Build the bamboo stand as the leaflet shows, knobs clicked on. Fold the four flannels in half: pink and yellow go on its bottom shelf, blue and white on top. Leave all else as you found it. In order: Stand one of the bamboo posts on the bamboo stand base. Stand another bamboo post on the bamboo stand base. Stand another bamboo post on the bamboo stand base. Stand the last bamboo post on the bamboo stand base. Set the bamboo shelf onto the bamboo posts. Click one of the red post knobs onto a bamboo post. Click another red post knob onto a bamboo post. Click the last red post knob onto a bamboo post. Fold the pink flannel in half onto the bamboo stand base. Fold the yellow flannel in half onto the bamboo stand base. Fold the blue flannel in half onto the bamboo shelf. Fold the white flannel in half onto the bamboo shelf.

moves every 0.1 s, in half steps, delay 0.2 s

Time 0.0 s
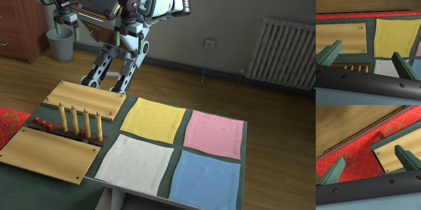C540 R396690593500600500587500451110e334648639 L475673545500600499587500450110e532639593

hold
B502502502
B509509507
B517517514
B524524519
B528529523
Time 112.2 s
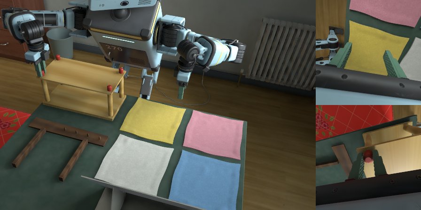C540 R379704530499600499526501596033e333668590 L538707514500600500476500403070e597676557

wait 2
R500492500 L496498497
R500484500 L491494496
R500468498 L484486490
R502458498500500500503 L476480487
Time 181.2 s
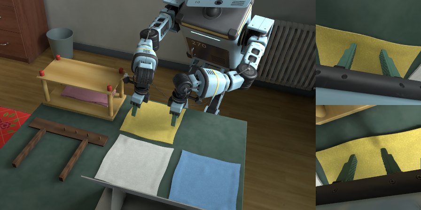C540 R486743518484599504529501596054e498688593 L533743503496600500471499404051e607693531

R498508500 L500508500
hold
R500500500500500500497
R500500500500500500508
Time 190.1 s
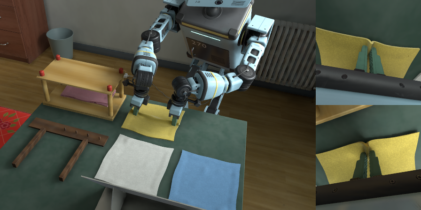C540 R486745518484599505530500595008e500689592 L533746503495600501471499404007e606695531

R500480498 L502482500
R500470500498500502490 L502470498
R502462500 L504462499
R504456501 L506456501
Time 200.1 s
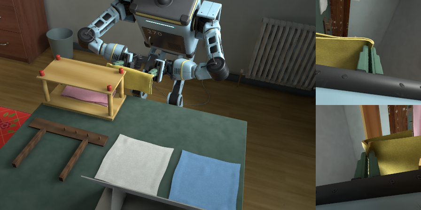C540 R452713571452465419488594467005e404711633 L498712554463466413512406531004e580706568

B501461511
B501462510
B501463510
B501465510
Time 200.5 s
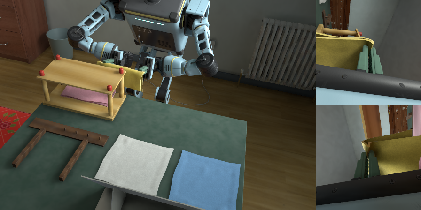C540 R440713574455465418489594467005e390711635 L486712558466466412511406532004e568706575

B501466510
B501467509
B500468509
B500470508
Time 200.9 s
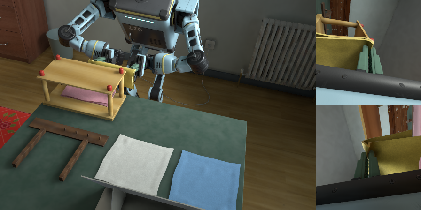C540 R427713577458465416490594466005e377711636 L474712563469466411510406532004e557706582

B501471508
B501473507
B501475507
B500478506
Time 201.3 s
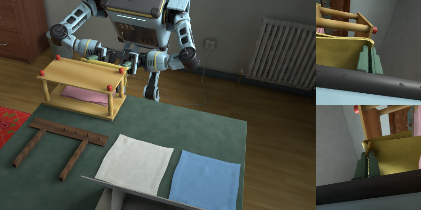C540 R418713579460465415491594466005e366711636 L465712566471466410510406532004e548706587

B500480506
B500481505
B501483505
B501486504
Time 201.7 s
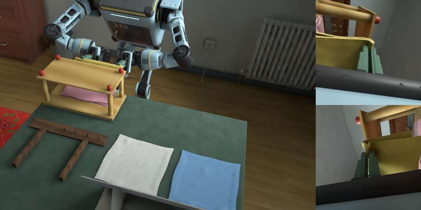C540 R412712580461465415491594466005e359711637 L460712568473466410509406533004e541706591

B500489503
B500491502
B500493502
B500496501
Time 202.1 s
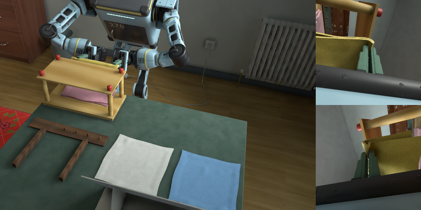C540 R408713581462465414492594466005e354711637 L455712569474466410509406533004e537706592

hold
hold
hold
hold
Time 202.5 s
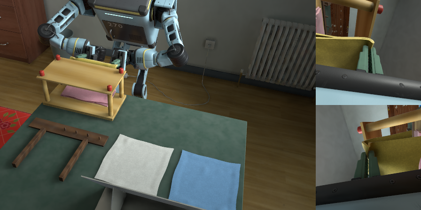C540 R407713581462465414492594466005e354711637 L454712569474466410509406533004e537706593

hold
hold
R500500500
L500500500
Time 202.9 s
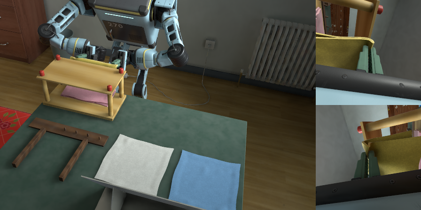C540 R407713581462465414492594466005e354711637 L454712569474466410509406533004e537706593

hold
hold
hold
hold
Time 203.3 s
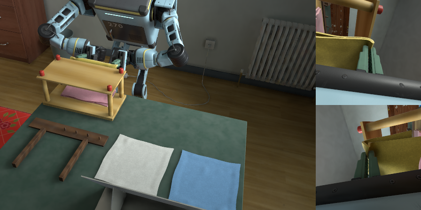C540 R407713581462465414492594466005e354711637 L454712569474466410509406533004e536706593

hold
hold
hold
R501500496 L501500496
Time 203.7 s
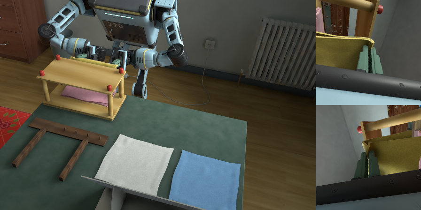C540 R407713581462465414492594466005e354711637 L454712569474466410509406533004e536706593

R502500492e501510504 L502498490e509506504
R502500492e501514506 L502498488e515510507
R502500492e502508502 L502500488e513510505
R502498492e502504500 L502498490e509506504
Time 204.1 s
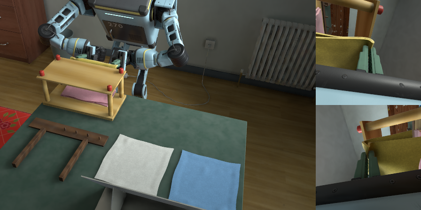C540 R407713580462466414492594466005e354713637 L455712568474466409509406533004e538707594

R502500490e502506500 L502498488
R502500492e502506500 L502498488
R502500492e504506501 L502500488500500502500
R500498492e504504501 L502500490
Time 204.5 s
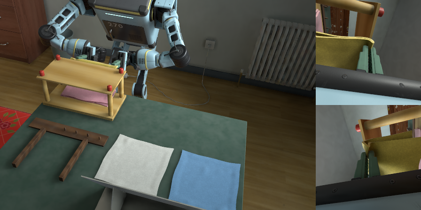C540 R408713578462465414492594466005e354714637 L455711565474466410509406533004e540708594

R500500492500502498500e504504501 L502500490
R502500492e504506501 L502498488
R502500490e504506501 L502498488498500500500
R500500490e502506500 L502500488
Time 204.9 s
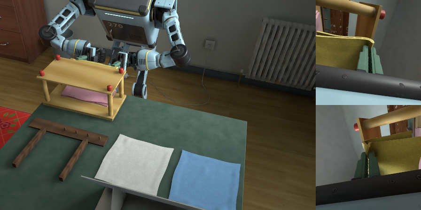C540 R408712576461466414492594466005e355715638 L455711563474466410509406533004e540707594

R500500492e500506502 L500500488
R500500492e499508504 L500500488500500500500
R498500489e499508504 L500498490
R496500489e499508504 L500498490
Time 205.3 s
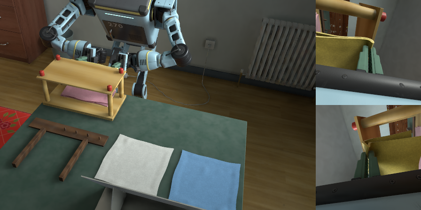C540 R408712574461466414492594466005e356716638 L455711561474465410509406533004e541706594

R496500489e499510506 L499500487
R496500489e501510506 L499500487
R498500489e501510506 L498500489
R498500491e501508504 L498500489
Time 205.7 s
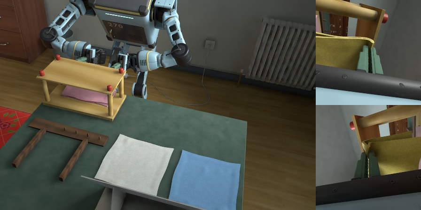C540 R408712572461466414492594466005e356718639 L455711558474465410510406533004e541706594

R496500491e499508504 L498500489
R496500489e499510506 L498500489
R496500489e501510506 L496500489
R496500489e501508504 L496500489
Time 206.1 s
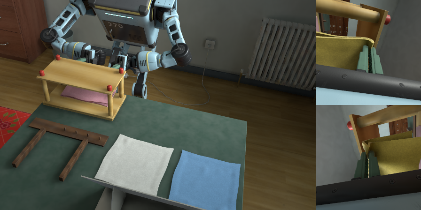C540 R407712569461466414492594466005e356720640 L455711556474465410510406533004e541705594

R496500489e501508504 L498500489
R496500489e501508504 L498500489
R496500489 L498500489
R496500489 L498500489
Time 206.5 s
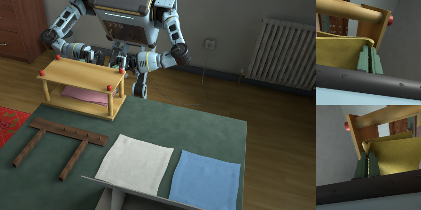C540 R407712567461466414492594466005e356722641 L454711553474465410510406533004e540705593

R496498489 L498500489
R496500491 L496500489
R496500491 L496500489
R496500489 L498500489
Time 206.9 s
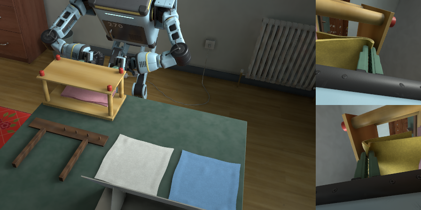C540 R406712564461466414492594466005e356722641 L453711551474465410510406533004e540705593

R496500489 L498500489
R496500489 L498500489
R496500489 L498500489
R496500489 L498500489
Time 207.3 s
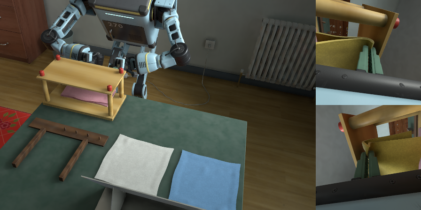C540 R405712562461466414492594466005e357721640 L453711548474465410510406533004e539705593

R496500489 L496500489
R496500489 L497500487
R496500489 L499500487
R498500489 L498500489
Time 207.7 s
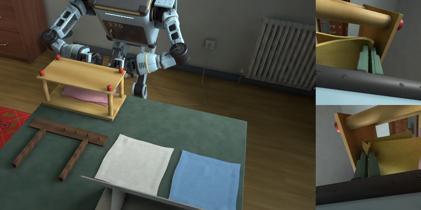C540 R405712559461466414492594466005e357721640 L452711546474465410510406533004e539705593

R498500491 L498500489
R496500491 L498500489
R496500489 L498500489
R496500489 L498500489
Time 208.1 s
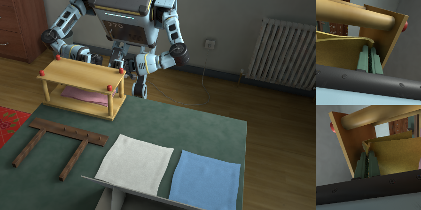C540 R404712557461466414492594466005e357721640 L451711544474465410510406533004e538704593

R496500489 L498500489e495492497
R496500489 L496500489
R496500489 L496500489
R498500491 L498500491
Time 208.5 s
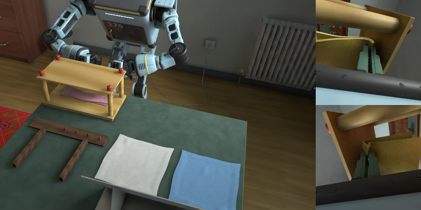C540 R404712555461466414492594466005e358721639 L451711541474465410510406533004e537703592

hold
L500498498
R498500500
hold
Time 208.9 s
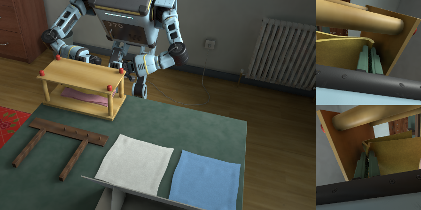C540 R403712553461466414492594466005e358720639 L450711540474466410510406533004e537703592

hold
hold
hold
hold
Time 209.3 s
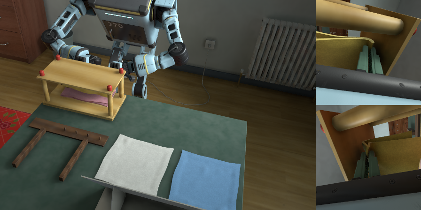C540 R403712553461466414492594466005e358720639 L450711540474465410510406533004e537703592

hold
hold
hold
hold
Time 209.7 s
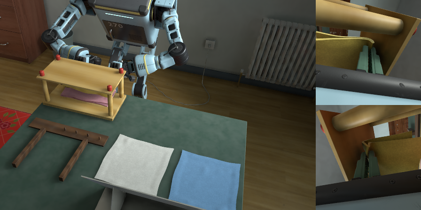C540 R403712553461466414492594466005e358720639 L450711540474465410510406533004e537703592

hold
hold
hold
hold
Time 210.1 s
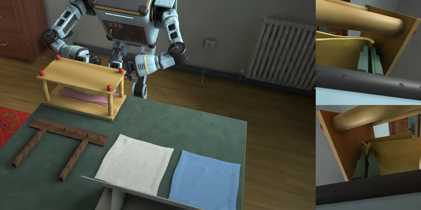C540 R403712553461466414492594466005e358720639 L450711540474465410510406533004e537703592

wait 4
R498498498 L500500498
R497498493e501492494 L499500494
R498500491 L498500491
R498500489 L498500489
R496500489 L498500489
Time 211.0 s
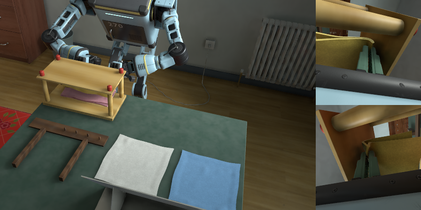C540 R403712552461466414492594466005e358719638 L450711539474465410510406533004e537703592

R496498489 L498500489
R496500489 L496500489
R496500489 L497498487
R498500489 L499498487
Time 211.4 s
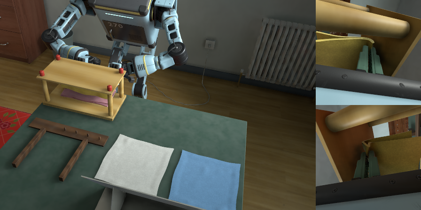C540 R402712550461466414492594466005e359719637 L450711537474465410510406533004e536703592

R498498489 L498498489
R496498491 L498500489
R496500491498500500500 L498500489498498502500
R496500489 L498500489496498501500
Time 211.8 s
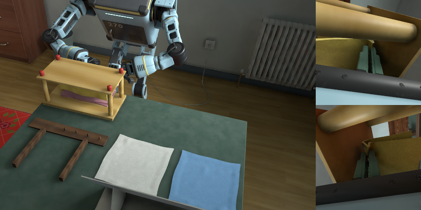C540 R402712548461466414492594466005e359719637 L449711534474465410510406533004e535703592

R496500489496500501500 L496500489493500503500
R498500491494500501500 L498500489491500502500
R498502491494500501500 L498500491491500502500
R496502491494500501500 L498500491491500502500e486500497
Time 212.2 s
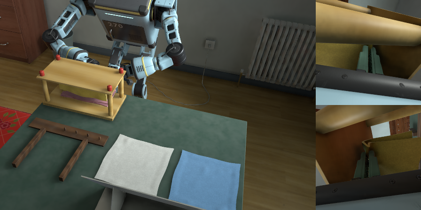C540 R401712545462463415492593464005e361719636 L448711532475462411511408537004e533704592

R496500489496500501500 L498500491491500502500
R496500489498500502500 L496498489
R496500489 L499500487
R498500489498500500500 L498500489
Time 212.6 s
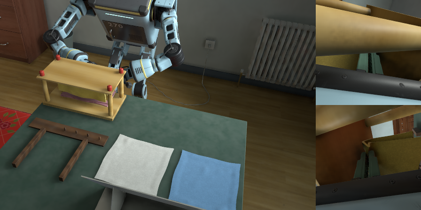C540 R401712543462460417491591461005e362719636 L448711530475456414512410542004e531705591

R496498489 L498500489
R496500491 L498500489
R496500491 L496500489
R496500491e506492493 L498500491
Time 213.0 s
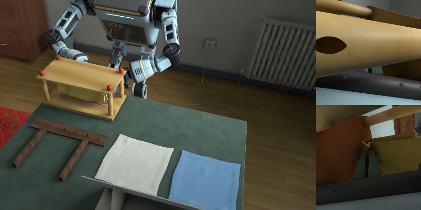C540 R400712541462460417491591460005e363719635 L447711527475456414512410542004e530705591

L499500496
L500500498
R500500500
hold
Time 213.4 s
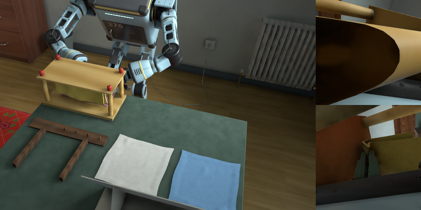C540 R400712539462459417491591460005e363718634 L447711526475456414512410542004e529705591

hold
hold
hold
hold
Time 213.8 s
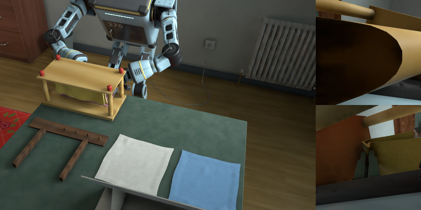C540 R400712539462460417491591460005e363718634 L447711526475456414512410542004e529705591

hold
hold
hold
hold
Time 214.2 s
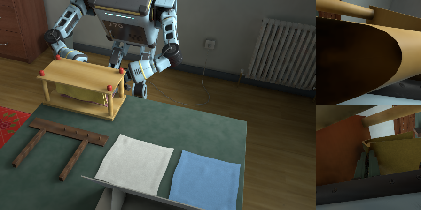C540 R400712539462460417491591460005e363718634 L447711525475456414512410542004e529705591

hold
hold
hold
hold
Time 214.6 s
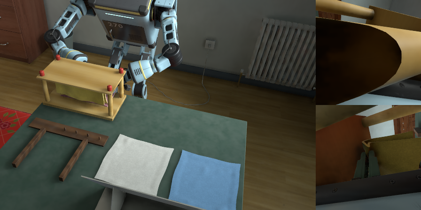C540 R400712539462460417491591460005e363718634 L447711525475456414512410542004e529705591

hold
hold
hold
hold
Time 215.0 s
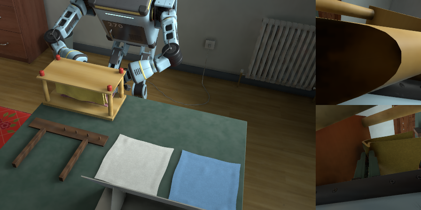C540 R400712539462460417491591460005e363718634 L447711525475456414512410542004e529705591

hold
hold
hold
hold
R498502498
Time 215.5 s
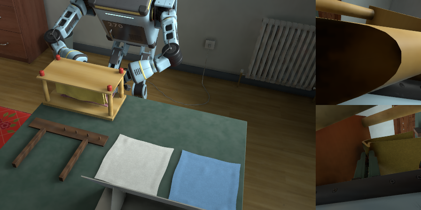C540 R400712539462460417491591460005e363718634 L447711525475456414512410542004e529705591

R499502496 L500500498
R499502496502502498500 L499500496
R497502493504502499500 L499500494500498500500
R497502493
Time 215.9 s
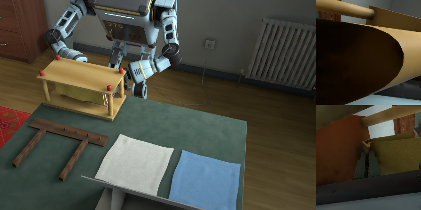C540 R399713538461461417491592461005e364718634 L447711525475456414512410542004e529705591

R499502496 L500500498
R500500498500500498500 L500500498
hold
hold
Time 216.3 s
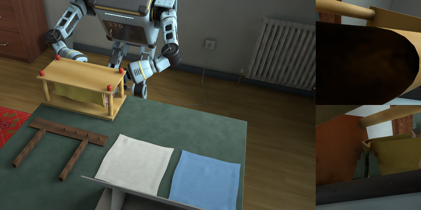C540 R399713537461462416491592462005e364718634 L447711524476456413512410542004e528705591

R498500500
hold
hold
hold
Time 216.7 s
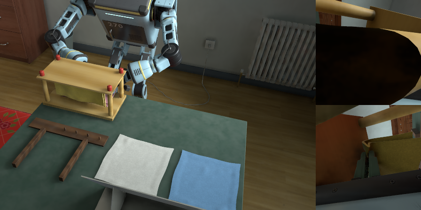C540 R399713537461462416492592462005e364718634 L447711524476457413512410542004e528705591

R498500500
R498500500500500500500
hold
hold
